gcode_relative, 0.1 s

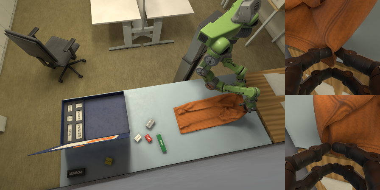R 573 -105 196, 43 13 -89, -78 56 -29, 0, tips 18 -9 144, 18 7 143, -18 5 142, -18 -5 142. L 433 -14 193, 53 2 -85, -72 55 -43, 1, tips 19 10 144, 18 -7 144, -18 -5 143, -18 5 143. Base. Camera 243 -1117 1459, -29 31 -91, 69 72 2

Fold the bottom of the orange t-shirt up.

T1 G91 G1 X0.6 Y1.4 Z-0.2
T2 G91 G1 X0.6 Y1.4 Z-0.3 A-0.1 B0.1 C0.0 S0.0
M100 (base) -4.5 -6.6 0.0
